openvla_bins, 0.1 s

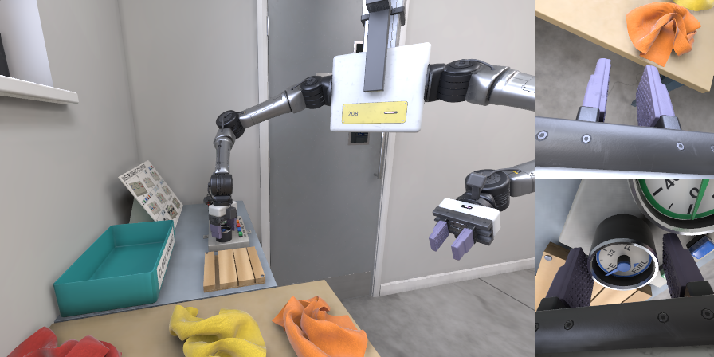R -160 190 890, 0 98 22, 54 -19 82, 68. L 352 131 478, -74 60 -31, -50 -18 85, 29. Base. Camera 1292, -1 -98 -22

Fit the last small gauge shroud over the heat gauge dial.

128 120 127 128 128 128 185 128 128 128 128 128 128 78 128 128 128
